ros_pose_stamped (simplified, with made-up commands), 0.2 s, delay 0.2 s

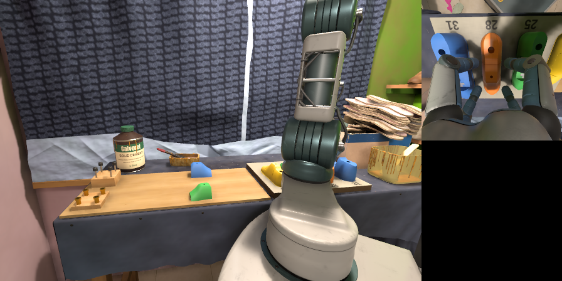R 79 -442 85, 0 -2 -100, 100 -8 1, 75, tips 0 -48 157, 47 0 157, 0 47 157, -46 0 157. Base. Camera 55 339 324, 51 -82 -25, -85 -53 1
pose: {position: {x: 0.0789, y: -0.4421, z: 0.0850}, orientation: {x: 0.734, y: 0.679, z: -0.004, w: 0.007}}
gripper: {position: 0.0753}
thumb: {thumb_x: 0.0000, thumb_y: -0.0476, thumb_z: 0.1570}
index: {index_x: 0.0471, index_y: 0.0000, index_z: 0.1570}
middle: {middle_x: 0.0000, middle_y: 0.0467, middle_z: 0.1568}
ring: {ring_x: -0.0465, ring_y: 0.0000, ring_z: 0.1569}
base: {forward: 0.0000, left: 0.0000, turn_left: 0.000}

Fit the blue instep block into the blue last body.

pose: {position: {x: 0.0980, y: -0.4307, z: 0.1335}, orientation: {x: 0.762, y: 0.648, z: -0.002, w: 0.006}}
gripper: {position: 0.0816}
thumb: {thumb_x: 0.0000, thumb_y: -0.0506, thumb_z: 0.1569}
index: {index_x: 0.0507, index_y: 0.0000, index_z: 0.1570}
middle: {middle_x: 0.0000, middle_y: 0.0500, middle_z: 0.1572}
ring: {ring_x: -0.0498, ring_y: 0.0000, ring_z: 0.1574}
base: {forward: 0.0002, left: 0.0000, turn_left: 0.000}
